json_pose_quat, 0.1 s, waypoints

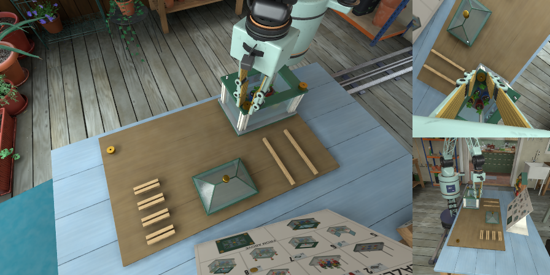R 704 209 177, 0 0 -100, 1 -100 0, 34. Base. Camera 1099 393 680, -37 -34 -86, -66 75 -1
{"arm": {"position": [0.704, 0.209, 0.177], "rotation": [0.000, -1.000, -0.005, -0.001], "gripper": 0.034}, "base": [0.000, 0.000, 0.000]}

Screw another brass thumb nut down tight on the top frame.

{"arm": {"position": [0.704, 0.210, 0.177], "rotation": [0.000, -0.997, 0.073, -0.001], "gripper": 0.020}}
